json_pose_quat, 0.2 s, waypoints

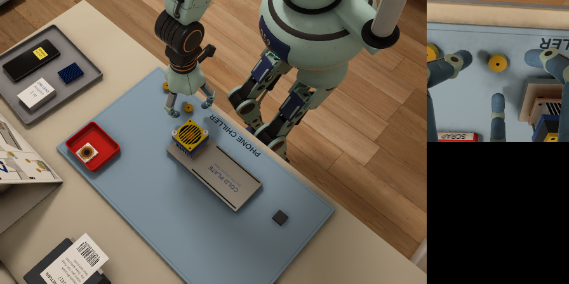R 385 91 49, 0 0 -100, 19 98 0, 66, tips 0 -40 146, 36 21 146, -36 21 147. Base. Camera 602 598 888, -23 -40 -89, -86 51 -1
{"arm": {"position": [0.385, 0.091, 0.049], "rotation": [0.000, 0.096, 0.995, 0.002], "gripper": 0.066, "thumb": [0.000, -0.040, 0.146], "index": [0.036, 0.021, 0.146], "middle": [-0.036, 0.021, 0.147]}, "base": [0.000, 0.000, 0.000]}

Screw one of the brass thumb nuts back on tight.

{"arm": {"position": [0.385, 0.091, 0.033], "rotation": [0.001, 0.096, 0.995, 0.002], "gripper": 0.046, "thumb": [0.000, -0.029, 0.146], "index": [0.026, 0.015, 0.146], "middle": [-0.025, 0.015, 0.147]}}
